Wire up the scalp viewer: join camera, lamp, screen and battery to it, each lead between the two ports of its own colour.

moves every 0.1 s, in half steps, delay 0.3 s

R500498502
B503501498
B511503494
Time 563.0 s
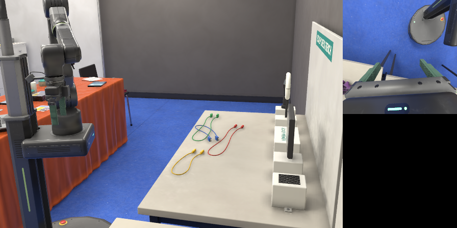C516 R396596566500600500495500600110e380495647

B523505487
B535508480
B545510475
B553512471
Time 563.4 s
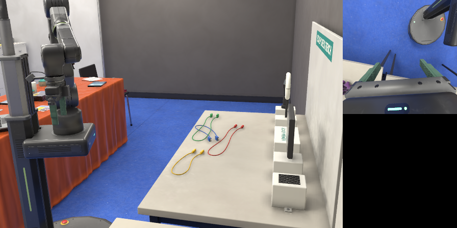C516 R399596567500600500498500600110e384495648

B559513467
B563514464
B565514463
B565514463
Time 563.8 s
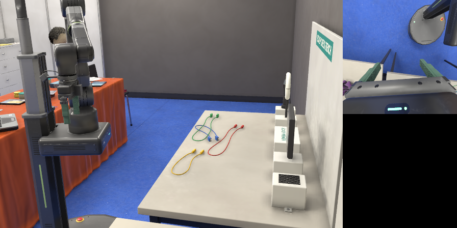C516 R412596569500600500507500600110e403495651

B562513464
R500500502 B558512467
B552511470
B543510475
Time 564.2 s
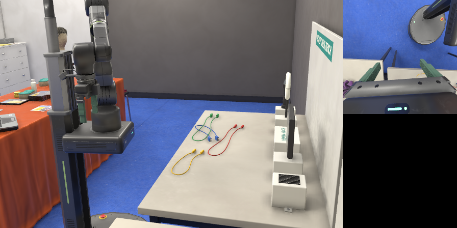C516 R426596570500600500516500599110e428495653

B533508481
B522505487
B511502494
hold
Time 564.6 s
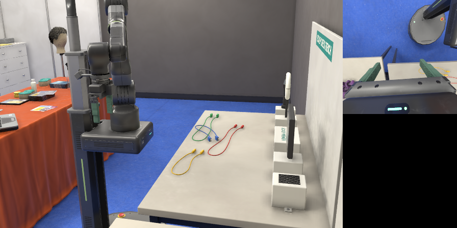C516 R437596570500600500524500597110e445495652

hold
hold
hold
hold
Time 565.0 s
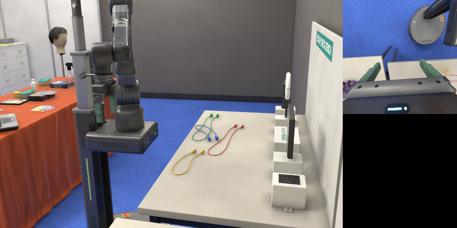C516 R438596570500600500525500597110e447495651

R500504502
R500514502e500516498
R500528502e500532500
R500538502e500542500
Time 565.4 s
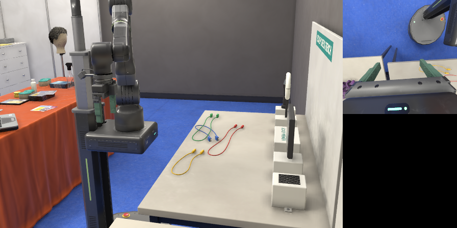C516 R438596570500600500525500597110e447495651

R500548502e499544496
R500552502e501544494
R502546502e499542496
R502540502e500540500
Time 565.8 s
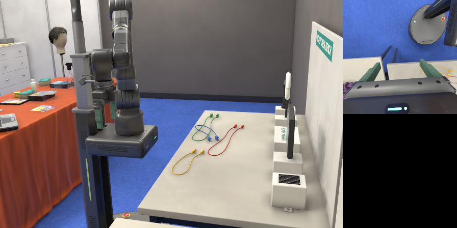C516 R438605570500600500525500597110e447503651

R500540502e500542500
R500540502e500542500
R500538502e500542500
R502538502e500542500
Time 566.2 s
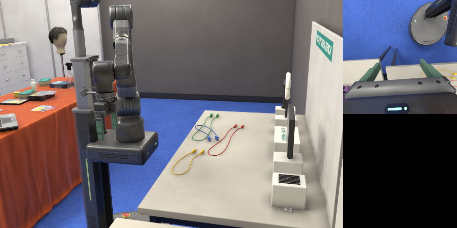C516 R438615570500600500525500597110e447512651

R500540502e500542500
R500538502e500542500
R500540502e500542500
R500538502e500542500
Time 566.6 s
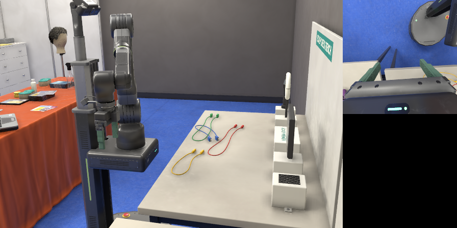C516 R438623570500600500525500597110e447521651

R500532502e500540502
R500518502e499530504
hold
hold
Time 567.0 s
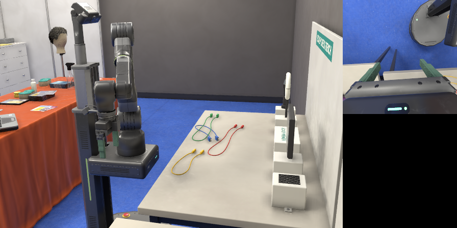C516 R438631570500600500525500597110e447530651

hold
hold
hold
R515502516500504500460
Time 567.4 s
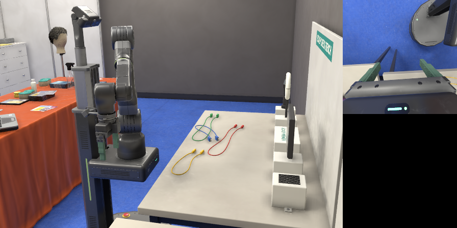C516 R438632570500600500525500597110e447531652

R530506533500508500460
R548510555500514500460
R563512571500520500500
R575514585500522500460
R580516592500524500460
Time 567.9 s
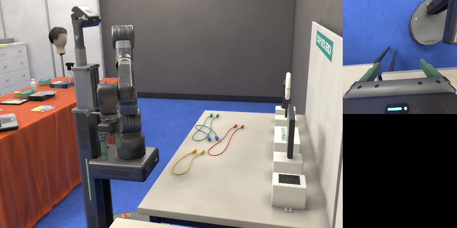C516 R442633574500600500529500596110e448530657

R583518594500524500460
R583518594500524498474
R583518594502524498500
R581516594502524498500
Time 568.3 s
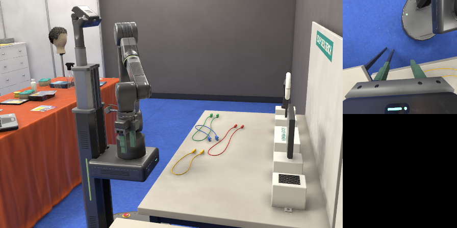C516 R458636592499600500544501590037e448527671

R583518594502524500500
R583518594502524500500
R584518591500526498500
R582516592500526498500
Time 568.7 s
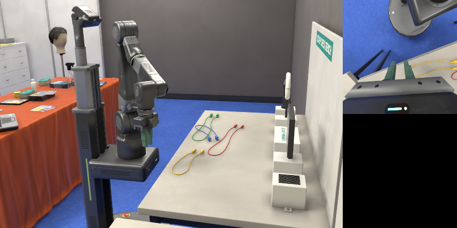C516 R475640612499600500560501580022e445527681

R583516594502524498500
R585518593502524498500
R585518593502524498500
R585518593502524498500
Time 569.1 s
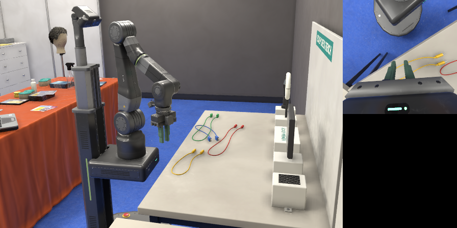C516 R492644632499600499573501568022e443527683

R584518591502524500500
R584518591502526500500
R585518593502526498500
R585518593502524498500
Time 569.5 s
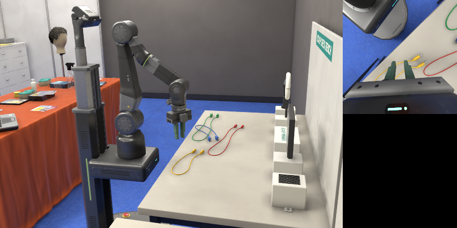C516 R512649654499600499585501552022e450527681

R585516593502524500500
R582516590502524500500
R572514579502520498500
R559512563502516498500
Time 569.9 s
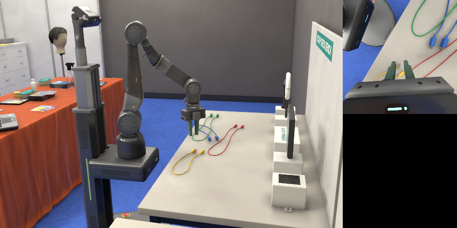C516 R527652672499600499593501537022e464529684

R542508544502512498500
R525506526502508500500
R513502514
R507500507
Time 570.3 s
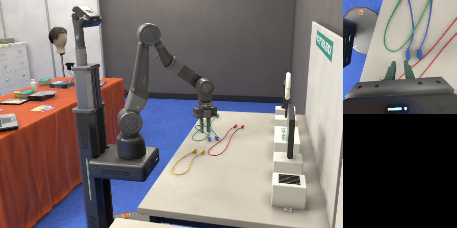C516 R541655687500600499597501524022e475532689

hold
hold
hold
R500500500
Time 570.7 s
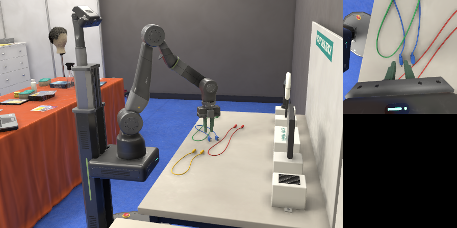C516 R543655690500600500598500522022e477532690

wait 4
R498498498500502500500
R500500500500502498500
R508502499502498489500
R516506499505496479500
R520510499506498473500
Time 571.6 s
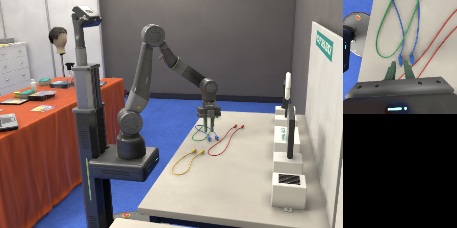C516 R544656690500600500598500521022e477532690

R522512498506498473500
R516512499505498481500
R508514499502498489500
R504512499
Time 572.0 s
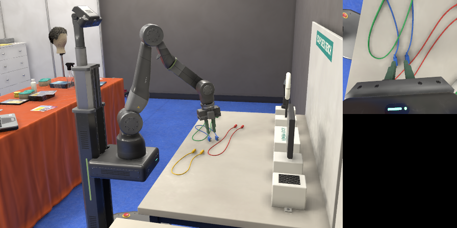C516 R548658690517598504596482523022e475532689

R500510500
R498510500
R498512498
R493508497500500502500
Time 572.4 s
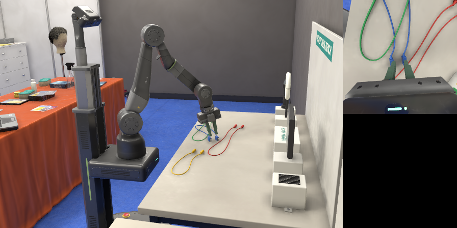C516 R549660690522597505595478523022e477532690

R489504498499500504500
R487506496495500517500
R485508496493500532500
R483508497492500538500
